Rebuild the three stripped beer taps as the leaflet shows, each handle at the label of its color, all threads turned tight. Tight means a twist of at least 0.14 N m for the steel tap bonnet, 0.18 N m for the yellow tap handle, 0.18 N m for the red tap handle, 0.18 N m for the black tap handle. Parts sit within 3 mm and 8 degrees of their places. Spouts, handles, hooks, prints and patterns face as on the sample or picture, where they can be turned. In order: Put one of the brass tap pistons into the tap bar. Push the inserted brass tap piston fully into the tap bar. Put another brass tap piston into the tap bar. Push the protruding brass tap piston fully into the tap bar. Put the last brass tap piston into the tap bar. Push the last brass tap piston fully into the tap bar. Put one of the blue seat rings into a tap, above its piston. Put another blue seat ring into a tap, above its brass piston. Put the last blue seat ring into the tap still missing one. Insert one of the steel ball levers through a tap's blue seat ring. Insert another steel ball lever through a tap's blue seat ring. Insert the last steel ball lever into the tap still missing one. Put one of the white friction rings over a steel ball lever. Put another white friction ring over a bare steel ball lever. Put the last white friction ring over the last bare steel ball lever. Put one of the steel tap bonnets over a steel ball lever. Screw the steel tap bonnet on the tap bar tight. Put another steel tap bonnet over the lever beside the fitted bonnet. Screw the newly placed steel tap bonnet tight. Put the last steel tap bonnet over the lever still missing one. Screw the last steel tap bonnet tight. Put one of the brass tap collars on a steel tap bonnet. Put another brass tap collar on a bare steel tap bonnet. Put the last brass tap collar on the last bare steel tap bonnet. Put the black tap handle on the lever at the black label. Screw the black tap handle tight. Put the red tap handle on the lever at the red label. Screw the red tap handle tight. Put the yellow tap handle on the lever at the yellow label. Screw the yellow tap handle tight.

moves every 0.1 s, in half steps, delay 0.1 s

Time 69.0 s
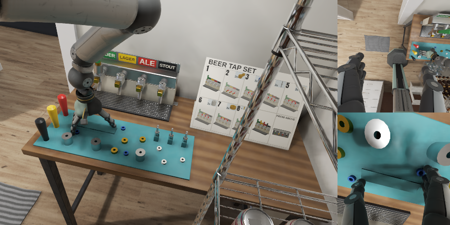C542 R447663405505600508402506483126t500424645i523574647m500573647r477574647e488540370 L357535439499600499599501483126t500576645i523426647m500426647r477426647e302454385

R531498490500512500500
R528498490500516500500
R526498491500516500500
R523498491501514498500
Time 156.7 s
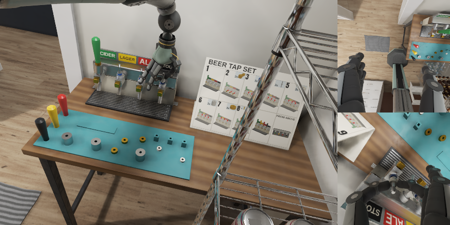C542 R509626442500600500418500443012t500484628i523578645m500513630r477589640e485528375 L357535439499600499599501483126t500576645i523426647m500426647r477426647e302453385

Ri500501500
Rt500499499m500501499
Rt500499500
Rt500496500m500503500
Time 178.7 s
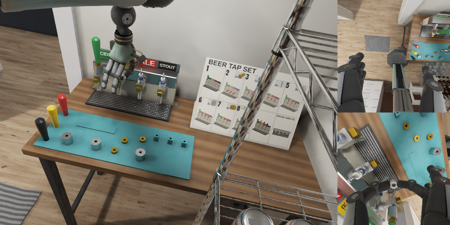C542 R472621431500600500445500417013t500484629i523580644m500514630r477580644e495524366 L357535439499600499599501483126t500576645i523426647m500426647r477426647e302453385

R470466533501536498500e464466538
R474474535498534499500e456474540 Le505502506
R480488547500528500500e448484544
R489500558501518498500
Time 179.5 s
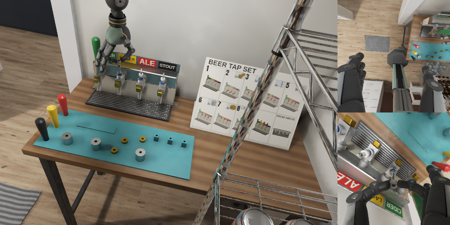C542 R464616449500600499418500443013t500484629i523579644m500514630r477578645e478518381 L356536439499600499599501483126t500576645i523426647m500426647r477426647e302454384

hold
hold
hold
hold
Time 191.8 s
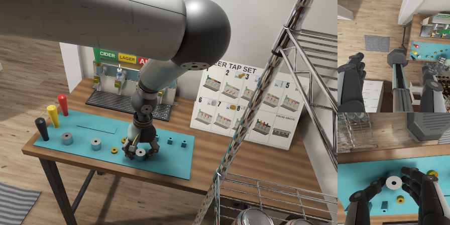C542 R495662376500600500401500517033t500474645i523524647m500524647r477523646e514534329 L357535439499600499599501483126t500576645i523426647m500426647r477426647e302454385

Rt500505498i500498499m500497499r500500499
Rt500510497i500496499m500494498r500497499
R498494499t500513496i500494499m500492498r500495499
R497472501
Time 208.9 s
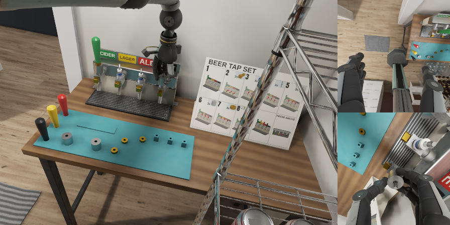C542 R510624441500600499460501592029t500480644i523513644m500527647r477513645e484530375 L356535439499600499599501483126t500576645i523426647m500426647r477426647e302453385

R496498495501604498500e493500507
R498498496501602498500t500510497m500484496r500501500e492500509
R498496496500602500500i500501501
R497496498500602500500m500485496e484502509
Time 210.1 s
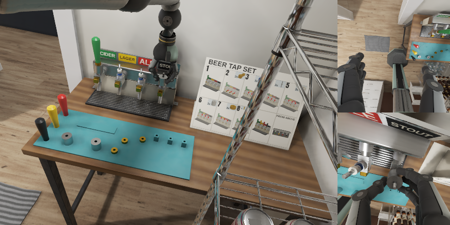C542 R509624441500600500598500518029t500478645i523515645m500525647r477515645e484532376 L356535439499600499599501483126t500576645i523426647m500426647r477426647e302453385

hold
R498498496500498500500t500507498m500491498
R498498496500496500500t500502499m500497499
R498498496501494498500t500499500m500501500
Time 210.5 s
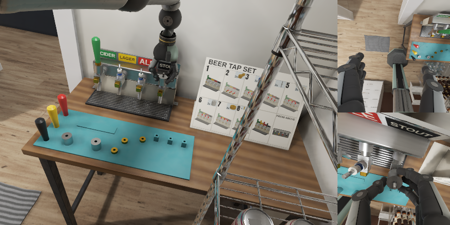C542 R509624441499600499598501518030t500477645i523515645m500525647r477515646e482532377 L356535439499600499599501483126t500576645i523426647m500426647r477426647e302453385

R499498494501488498500i500501500r500501500
R499498494500474500500i500502500m500501500r500502500
R499498494500456500500t500500499i500502500m500502500
R498496496500430500500t500498500i500504500m500504500r500504500
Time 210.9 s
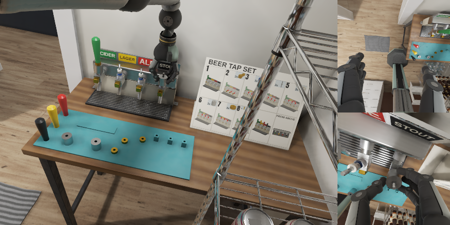C542 R509624441500600499596501527033t500475645i523516645m500526647r477516646e483531376 L357535439499600499599501483126t500576645i523426647m500426647r477426647e302453385

R497496493499410502500t500494500i500509501m500506500r500510501
R497496493499398502500t500494499i500510501r500510501
R497496493500398500500i500508501m500501499r500508501
R497496493500398500500t500499499m500499499r500505500e503482499
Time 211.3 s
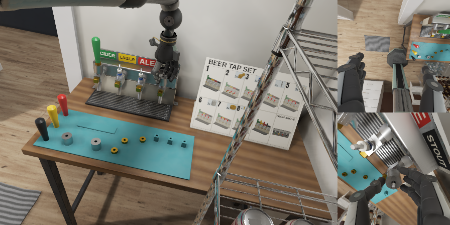C542 R509624441500600499553501585044t500470645i523524646m500531647r477525646e484529376 L357535439499600499599501483126t500576645i523426647m500426647r477426647e302453385

R497498493500398500500i500503500m500497499
R498496496500398500500t500501500i500502500m500498500
R498498496499398502500
R497496498499398502500
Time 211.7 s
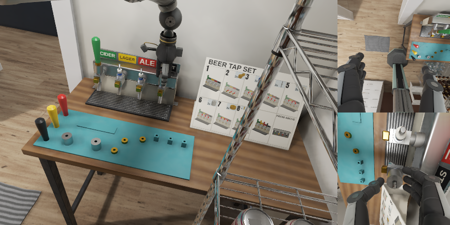C542 R510624441501600499488501599042t500469644i523528646m500529646r477528646e485526375 L357535439499600499599501483126t500576645i523426647m500426647r477426647e301453385

R498498496500396500500
R498496496500396500500e495498504
R498498496499398502500
R497498498499400502500e487504508
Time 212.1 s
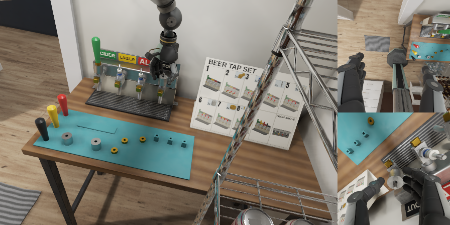C542 R510624441501600500421501562041t500470645i523528646m500529647r477528646e486523375 L357535439499600499599501483126t500576645i523426647m500426647r477426647e301453385

R497496498500398500500e492508504
R497496498500398500500
R495498497500396500500e493508507
R495498497500394500500
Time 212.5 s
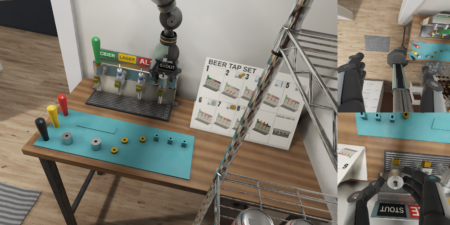C542 R510624442501600500400501491041t500470645i523528646m500529647r477528646e486522375 L357535439499600499599501483126t500576645i523426647m500426647r477426647e301453385

R498498496499396502500e488508507
R495496497499398502500e487508508
R495496497500398500500e493506507
R495496497502398501500e495504504
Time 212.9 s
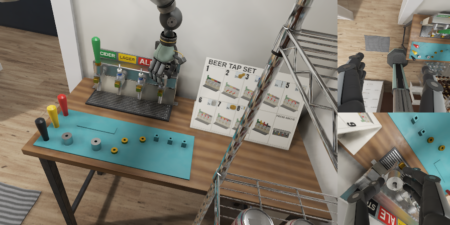C542 R509624442500600500444500417041t500470645i523528646m500529647r477528646e486523375 L357535439499600499599501483126t500576645i523426647m500426647r477426647e302453385

R495498497500398500500e491508506
R496498495500398500500e492508509
R495496497499396502500
R496496495499396502500e487504508
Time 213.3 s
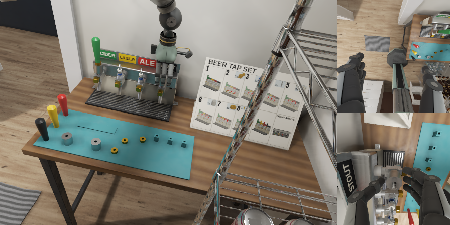C542 R509624442500600500508500400041t500470645i523528646m500529647r477528646e486523375 L357535439499600499599501483126t500576645i523426647m500426647r477426647e301453385

R496496495500396500500e491508506
R497498493500398500500
R496496495502404501500e497498505
R496498495500440500500
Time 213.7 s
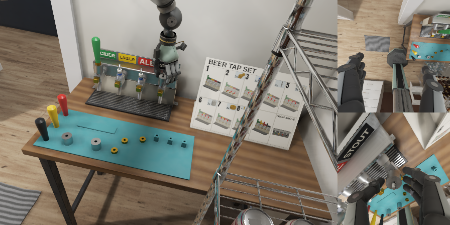C542 R509624442499600500576500435041t500470645i523528646m500529647r477528646e486522375 L357535439499600499599501483126t500576645i523426647m500426647r477426647e301453385

R497498493500478500500
hold
hold
R497498498t500501500i500499500m500498500r500499500
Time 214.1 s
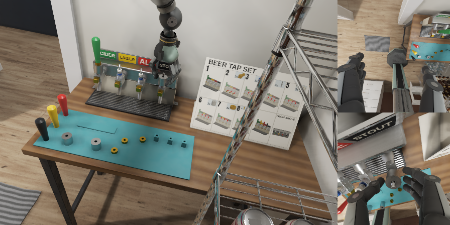C542 R509624441499600500591501458041t500470645i523528646m500529647r477528646e486521375 L357535439499600499599501483126t500576645i523426647m500426647r477426647e301453385

R497498498500502500500t500504500i500495500m500495500r500495500
R495498497t500508500i500492500m500495500r500492500
R495498497500504500500t500509500i500496500m500495500r500496500
R495496497500508500500t500504500i500496500m500498500r500496500
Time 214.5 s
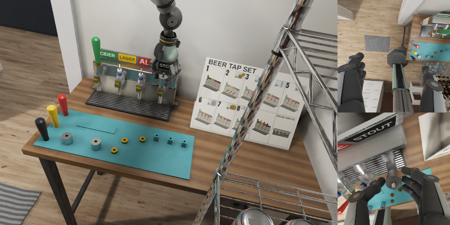C542 R509624441499600500590501457033t500474645i523523646m500525647r477523646e486522375 L357535439499600499599501483126t500576645i523426647m500426647r477426647e301453385

R495496497500514500500t500499500i500501500r500501500
R498498496501532498500t500506498i500497499m500494498r500497499
R497498498501552498500t500513495i500494498m500490497r500494498
R498496499500572500500t500519493i500491497m500488496r500491497
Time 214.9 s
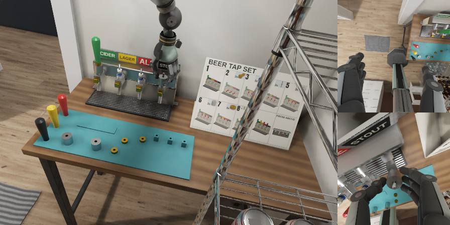C542 R509624442499600500581501441031t500476644i523521646m500524647r477521646e486523375 L357535439499600499599501483126t500576645i523426647m500426647r477426647e301453385

R498496499500592500500t500514495i500494498m500490497r500494498
R501496498501602498500t500511497i500498500r500497500
R502496497501602498500t500511496i500499500m500486496
R502496497501602498500t500513495i500498500m500485496r500498500
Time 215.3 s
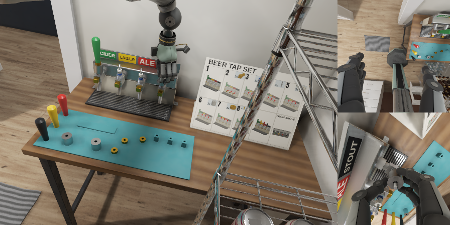C542 R509624442499600501525501403029t500480644i523515644m500526647r477514644e485527376 L356535439499600499599501483126t500576645i523426647m500426647r477426647e301453385

R501496496500602500500t500514495m500484496
R502496494500602500500t500515495i500497500m500483496r500497499
R502496494501602498500i500496499m500482495e488512507
R500496493501602498500m500481495e494506505
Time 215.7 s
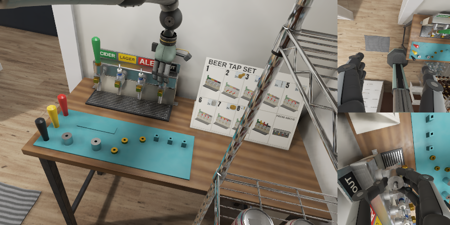C542 R509624442499600500459500409028t500480644i523514644m500527647r477513644e482530377 L357535439499600499599501483126t500576645i523426647m500426647r477426647e301453385

R498496492501602498500i500496499m500480495r500498500e493504507
R498496492501600498500e493504507
R498496492501602498500t500513495i500497499m500481495r500499500e495502507
R498496492501604498500t500512495i500498499m500484496e495502507
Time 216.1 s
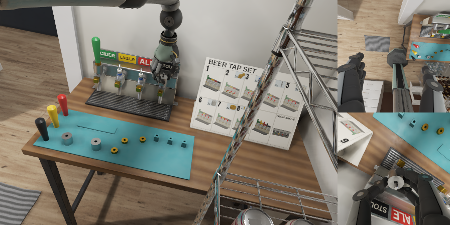C542 R510624442500600500404500471028t500481644i523513644m500527647r477511644e483530376 L357535439499600499599501483126t500576645i523426647m500426647r477426647e301453385

R497496493501602498500t500511497i500498500m500486497r500501501e492502504
R496498492501600498500t500510497m500485497e493504503
R496496492501604498500t500509497i500499500m500483496e495500507
R496498492500604500500t500508497m500487497r500501500e489500505
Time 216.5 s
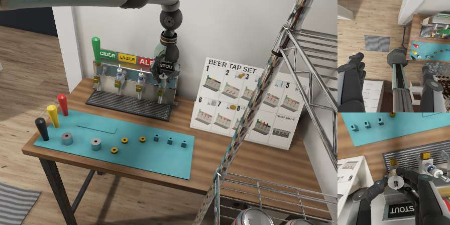C542 R510624441501600500412501547029t500480645i523513645m500527647r477512645e484530375 L357535439499600499599501483126t500576645i523426647m500426647r477426647e301453385

R496498495500602500500t500507498i500501500r500502501e488500507
R496498495501604498500t500505499m500489498r500503501
R496498495501600498500t500505498e492504504
R495498494501602498500
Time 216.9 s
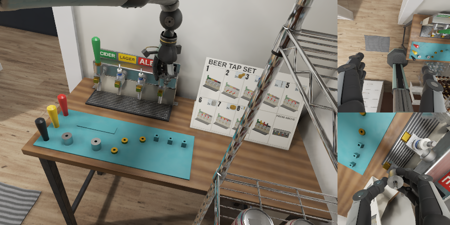C542 R510624441500600500469500595029t500479645i523514645m500526647r477514646e484530375 L356535439499600499599501483126t500576645i523426647m500426647r477426647e302453385

R496498495501602498500t500505498i500501500m500490498e489506509
R496498495500604500500i500502501m500489498e487502508
R493498495500604500500t500508497i500501500m500488497
R493498495501602498500t500509497m500489497r500499499e493502507
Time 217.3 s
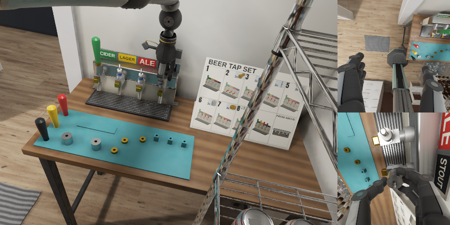C542 R509624441500600499544501590029t500478645i523515645m500525647r477515646e484530375 L357536439499600499599501483126t500576645i523426647m500426647r477426647e302453385

R495498497501602498500t500508498r500500499e489502509
R495498497500600500500t500510497i500499500m500489497r500499500
R495498497500594500500t500512496i500498500m500488497r500499500
R495498497501560498500
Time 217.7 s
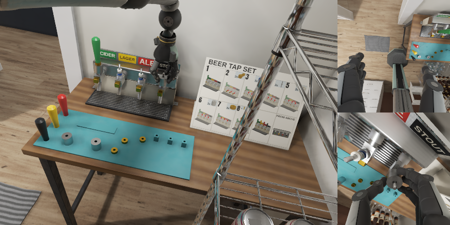C542 R509624441499600499590501543029t500478645i523515645m500524647r477514645e483531376 L357535439499600499599501483126t500576645i523426647m500426647r477426647e301453385

hold
R498498496500502500500t500511497
R498498496500500500500
Rt500509497i500501500m500489497
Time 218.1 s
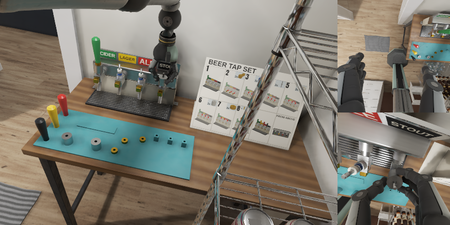C542 R509624441499600499598501518029t500478645i523513645m500525647r477514645e483532376 L357535439499600499599501483126t500576645i523426647m500426647r477426647e301453385

Rr500501500
Rt500506498m500492498
Rt500502499m500497499
R498498496500496500500t500499500m500501500
R498498496500492500500
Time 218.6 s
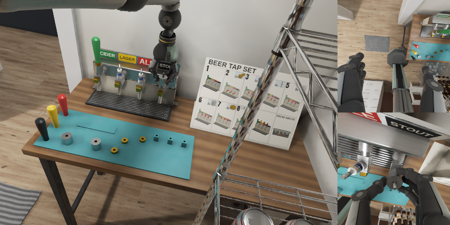C542 R509624441500600499599500517030t500477645i523514645m500525647r477514645e482532376 L357535439499600499599501483126t500576645i523426647m500426647r477426647e302453385

R496498495500488500500i500501500m500501500r500501500
R497498493500476500500t500499500m500501500r500502500
R497496493500458500500t500498500i500503500m500504500r500503500
R500496493500430500500t500494500i500510501m500506500r500510501
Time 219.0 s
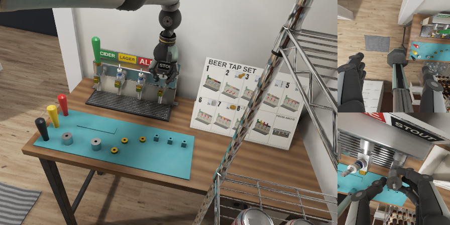C542 R509624441499600499596501527033t500476645i523515645m500526647r477515645e482532377 L357535439499600499599501483126t500576645i523426647m500426647r477426647e302453385

R500496493500408500500t500492499i500512501m500505499r500511501e504486498
R497496493502400501500i500510501m500502499r500509501
R496498492499398502500t500498500m500499500r500506501
R497498493499398502500t500501500m500498500
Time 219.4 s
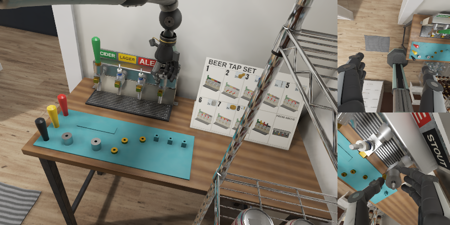C542 R509624441500600500562500579045t500469645i523525646m500531647r477525646e485528375 L357535439499600499599501483126t500576645i523426647m500426647r477426647e301453385

R498496496500396500500m500498500
R499496494500398500500i500501500
R496496495500396500500
R498498496500396500500
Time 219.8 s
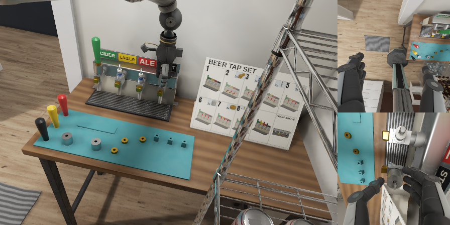C542 R510624441500600499489501599042t500469645i523528646m500529647r477528647e485525375 L357535439499600499599501483126t500576645i523426647m500426647r477426647e302453385

R498498496499396502500
R497498498499398502500e486502510
R496496499500398500500e490510508
R497496498500398500500
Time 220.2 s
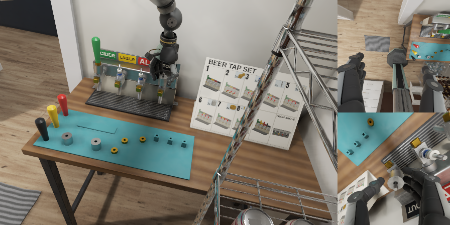C542 R510624441500600500422501563042t500469645i523528646m500529647r477528647e486523375 L357535439499600499599501483126t500576645i523426647m500426647r477426647e302453385

R498498496500396500500e494506505
R497496498500396500500
R498498496499398502500e487510508
R496496499499396502500
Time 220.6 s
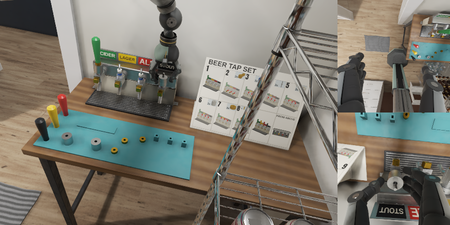C542 R510624442501600500402501480042t500469645i523528646m500529647r477528647e486523375 L357535439499600499599501483126t500576645i523426647m500426647r477426647e301453385

R495498497500398500500e492506504
R495496497502398501500e497508505
R496498495500396500500e492508504
R495496497500398500500e490506508
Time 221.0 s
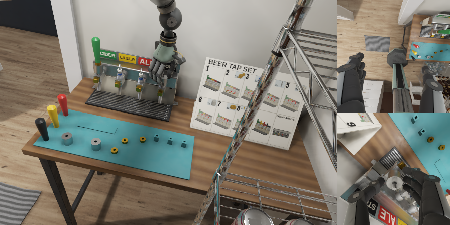C542 R510624442500600501436500423042t500469645i523528646m500529647r477528647e486523375 L357535439499600499599501483126t500576645i523426647m500426647r477426647e301453385

R495496497500396500500e490510510
R495498497500396500500
R495498494499398502500e489502509
R496496495499398502500e487508508
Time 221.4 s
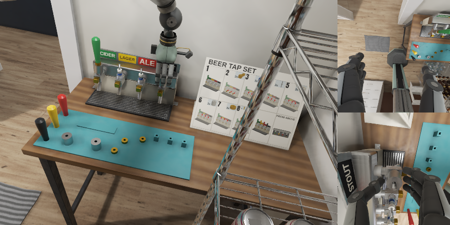C542 R509624442500600500518500402042t500469645i523528646m500529647r477528647e486523375 L357535439499600499599501483126t500576645i523426647m500426647r477426647e301453385

R496496495500398500500e491508506
R496498495500396500500
R497498493500404500500
R496496495500438500500
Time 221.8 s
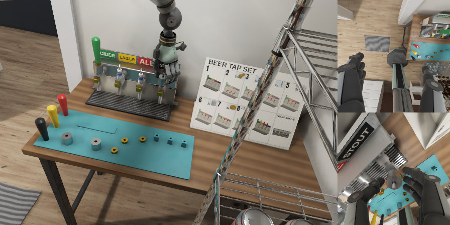C542 R509624441500600500576500435042t500469645i523528646m500529647r477528647e486522375 L357535439499600499599501483126t500576645i523426647m500426647r477426647e301453385

hold
hold
hold
Rt500503500i500497500m500496500r500496500
Rt500507500i500494500m500493500r500495500
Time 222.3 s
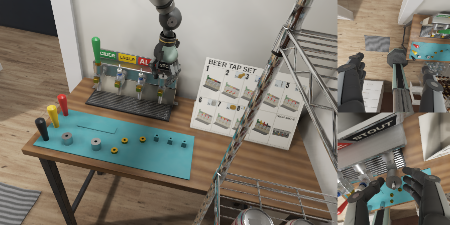C542 R509624441500600500591500457042t500469645i523528646m500529647r477528647e486521375 L357535439499600499599501483126t500576645i523426647m500426647r477426647e301453385

R497498498500502500500t500510500m500494500r500495500
R495498497500504500500t500505500i500496500m500494500r500495500
R495496497500508500500t500499500i500496500m500499500r500495500
R498496496500516500500t500498500i500496501
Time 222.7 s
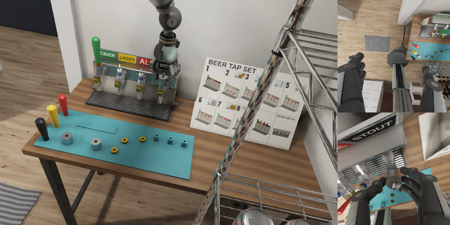C542 R509624441500600500590500456031t500476645i523523646m500524647r477523647e485521375 L357535439499600499599501483126t500576645i523426647m500426647r477426647e301453385

R497498498500532500500t500508498i500498500m500495499r500497499
R497498498501550498500t500516495i500496498m500491497r500495498
R497498498501572498500t500521492i500493497m500488496r500493497
R498498499501592498500t500518493m500486496
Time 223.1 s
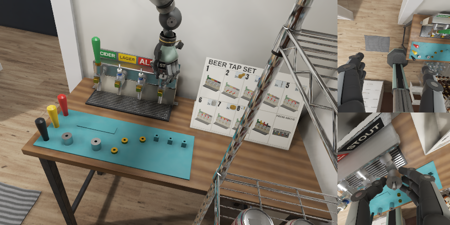C542 R509624442500600500572500431030t500478644i523518645m500525647r477517645e485523375 L357535439499600499599501483126t500576645i523426647m500426647r477426647e301453385

R499496497501600498500t500517494i500495499m500484496r500495499
R501496496500600500500m500482495
R502496494502600501500t500516494i500498499m500481494
R502496494501602498500r500498499
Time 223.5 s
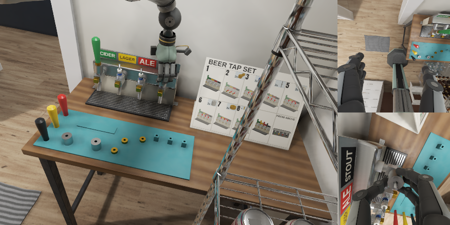C542 R509624443500600500516500401029t500480644i523513644m500526647r477512644e484526376 L357535439499600499599501483126t500576645i523426647m500426647r477426647e301453385

R502496494501602498500t500514495i500499500m500481495r500499500
R500496493501602498500t500513496i500501501m500484496
R500496493501604498500t500512496r500501500
R500496493501602498500m500485496e487508508
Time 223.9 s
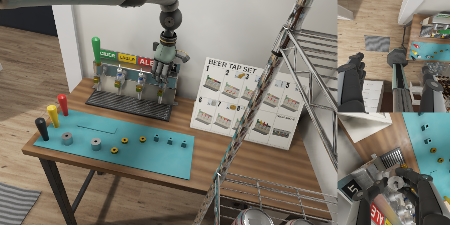C542 R510624442500600501442500418029t500480644i523512644m500527647r477511644e483530376 L356535439499600499599501483126t500576645i523426647m500426647r477426647e301453385

R498498492501602498500t500510496i500501500m500487497r500501500e493504507
R498498492501600498500t500509497i500502500e495502504
R498496492501600498500t500508497r500501500e495500504
R496496492501602498500m500485496e497500505
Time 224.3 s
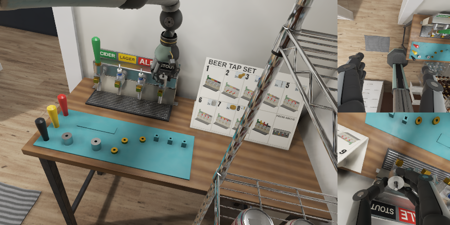C542 R510624442500600500400501491029t500480644i523514644m500527647r477512644e483530376 L357535439499600499599501483126t500576645i523426647m500426647r477426647e301453385

R496498492501604498500i500501501m500483496e494502505
R496498492500602500500e489500505
R496498492500602500500t500510497e489500505
R496496495501602498500i500499500e491504506
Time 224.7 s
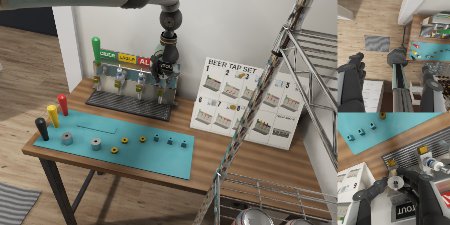C542 R510624441500600500416500555029t500480644i523515645m500527647r477513644e484530376 L357535439499600499599501483126t500576645i523426647m500426647r477426647e301453385

R496498495501604498500
R495498494501602498500m500485496e493506507
R495498494501602498500t500509497m500488497r500501501e495502507
R496498495500602500500i500501500e490500508
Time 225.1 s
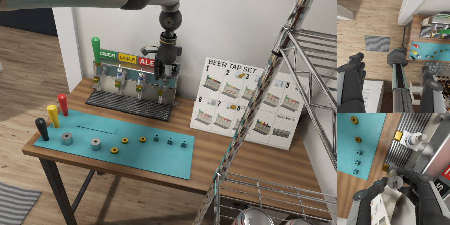C542 R509624441500600500478500598029t500479645i523515645m500526647r477513644e484530375 L356535439499600499599501483126t500576645i523426647m500426647r477426647e301453385

R496498495500602500500t500508497m500487497
R495498497499602497500r500501500e486502510
R495498497501602498500i500501500
R495498497501602498500
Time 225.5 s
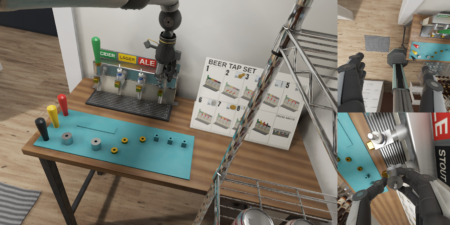C542 R509624441500600499560501580029t500478645i523515645m500525647r477514645e484530375 L356535439499600499599501483126t500576645i523426647m500426647r477426647e302453385

R496498495500604500500t500511497
R495498497500596500500t500512496i500499500m500487497r500499500
R495498497500562500500t500513496
hold
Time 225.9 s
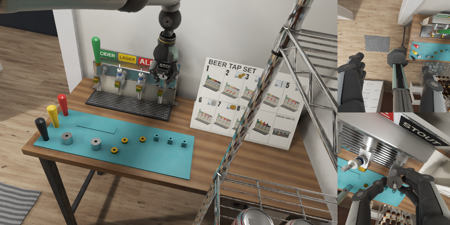C542 R509625441499600499598501521029t500478645i523516645m500525647r477514645e481533377 L357535439499600499599501483126t500576645i523426647m500426647r477426647e302453385

Rt500512496m500487496
Rt500511496
Rt500508498m500490498
R499498494t500503499m500497499
R499498494501496498500t500499500m500501500
